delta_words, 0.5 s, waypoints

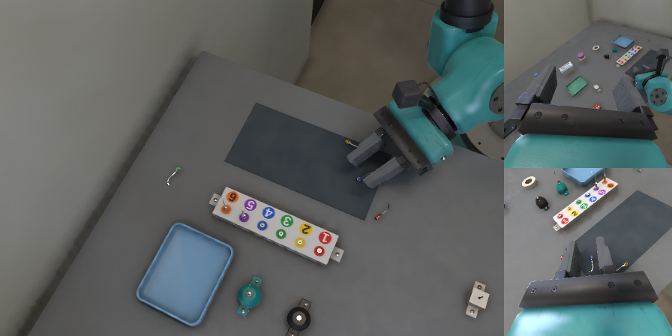R 121 614 256, -79 42 -44, -49 0 87, 28. L 374 363 175, -85 24 -47, -35 42 84, 94. Camera 656, -5 92 39, 100 6 0

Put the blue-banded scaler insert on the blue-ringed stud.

R down 20 near 1 ccw 4 close 6 L right 0 tipaway 0
